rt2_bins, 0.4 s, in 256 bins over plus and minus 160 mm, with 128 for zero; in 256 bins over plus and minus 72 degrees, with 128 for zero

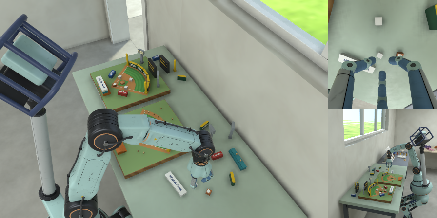R 389 -183 63, 0 0 -100, -11 -99 0, 35, tips 0 -26 147, 22 13 147, -22 12 147. Base. Camera -77 -582 1154, 41 54 -74, 79 -61 -1

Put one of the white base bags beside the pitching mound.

0 128 128 111 128 128 128 192 128 128 128 128 128 128 128 128 128 128 128 128
